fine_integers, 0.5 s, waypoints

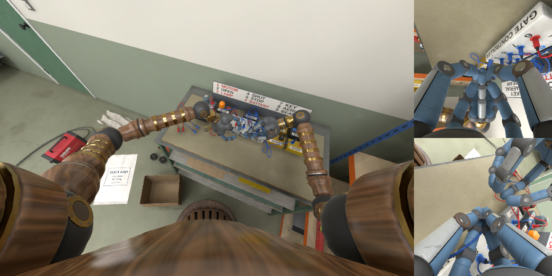R 563 -247 158, 2 80 -60, 100 -1 2, 0, tips 0 -11 183, 9 -2 183, 0 8 183, -9 -2 183. L 563 -174 181, 0 -70 -71, 71 51 -50, 34, tips 0 27 179, 27 0 179, 0 -27 179, -27 0 179. Base. Head 0 60. Camera 103 -2 918, 50 0 -87, 0 -100 0
56283,-24665,15759,-16749,-16704,-8563,0,0,-1125,18337,886,-155,18329,3,792,18266,-889,-152,18330,56314,-17359,18136,10166,24621,-10077,3397,0,2676,17881,2699,-19,17876,1,-2680,17924,-2665,-10,17910,0,0,0,-6,10472

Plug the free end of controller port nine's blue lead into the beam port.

56276,-24657,15766,-16752,-16707,-8560,0,0,2166,16312,-3385,24,15469,2,-3344,15535,3383,23,15473,56306,-17352,18139,10167,24623,-10075,3406,0,2683,17881,2712,-30,17874,9,-2749,17913,-2651,-12,17912,-4,-2,4,14,10476
